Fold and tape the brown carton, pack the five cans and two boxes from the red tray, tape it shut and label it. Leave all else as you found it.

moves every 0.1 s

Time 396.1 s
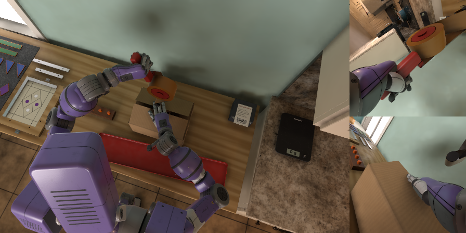C571 R487772344502595531476470592030t555604574i526644596m505653602r483645597e543751253 L479671373535504594406505535000t535426595i520457612m505468575r492476576e389720328

R500525500503500500500i501501498e498508489 L536503488501500506500
R500519499i502500498 L537504487501500507500
R500514499500500499500t501499500i502500498 L539505486501500507500
R500512500i502501497 L541505486502501508500
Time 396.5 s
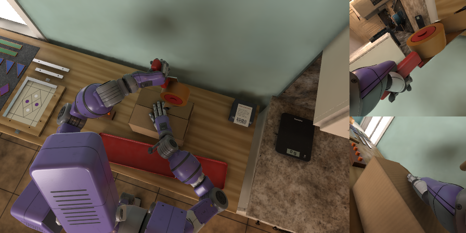C571 R486779344501593536477466591030t554605574i526646594m504654601r483645597e543753250 L495673367534505594406494534000t535426595i520457612m505468575r492476576e403717330

R500512500499500499500i502501496 L541507486502501508500
R501512500i503502495 L540506486502500508500
R501510500t503498502i502502495m500498503 L541509486501500508500e530482500
R501508499t504497503i502500498m500496504r500500501 L542514486501500508500e529484498
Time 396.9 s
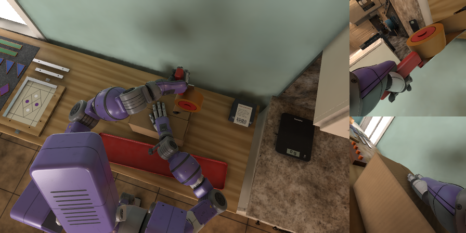C571 R486782344501593537477464590032t554605572i529648589m504657598r482646596e542755248 L512676361534505594408481534000t536426595i520457612m505468575r492476576e417711330

Ri499498503m500496505r500500501 L543518487502500508500
Rt503497504i498497505m500495506r500499502 L544520486502501508500
Ri498497506r500498503 L543521486502501508500
Rm500494507r500499502 L541524485502501508500e532489489
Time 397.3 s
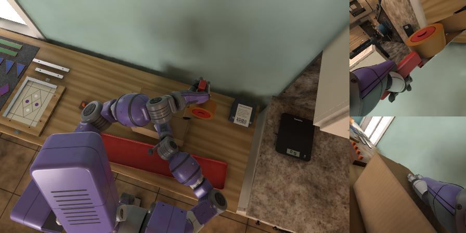C571 R486782344501593537477464590031t554605573i528647592m504656599r482646596e542755248 L531685356533505594411468533000t536426595i520457612m505468575r492476576e431708327

Rm500493508r499500500 L539527486502500509500e525480491
Rt504496504i498498504r500499501 L537530487502500509500e523473492
Ri498497504m501493507r500498501 L535533489501500509500e523473490
Ri498495506m501493508r500499500 L533534490501501508500e526477486
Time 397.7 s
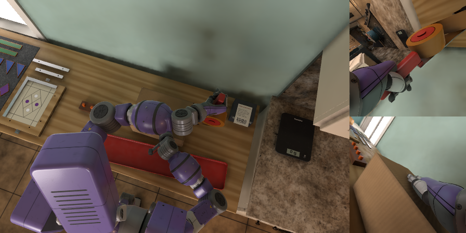C571 R486781344501593538477464590030t554605574i527646594m504654600r482644599e542755248 L547698350532505595416456531000t536426595i520457612m505468575r492476576e442698323

R501507499497500498500t505496503 L530536491501501508500e526489483
L522538493501501507500e520504486
R501508499i499496505r500501498 L512540496500500505500
Rt504497502r500501497 L503541499500500504500
